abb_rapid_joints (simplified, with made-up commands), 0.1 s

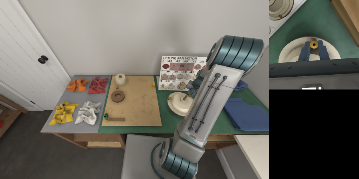R joints 20 32 -8 109 8 31 -3, 517 -231 91, 12 -7 -99, -51 -86 0, 21. Torso joints 530. Base. Camera 0 158 717, 64 7 -77, 10 -99 0
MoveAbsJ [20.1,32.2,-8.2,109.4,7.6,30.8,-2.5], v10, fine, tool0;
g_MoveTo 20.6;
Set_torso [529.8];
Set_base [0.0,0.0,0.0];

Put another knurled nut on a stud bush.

MoveAbsJ [16.4,32.7,-12.1,109.3,9.0,31.0,6.4], v200, fine, tool0;
g_MoveTo 0.0;
Set_base [0.1,0.0,0.0];
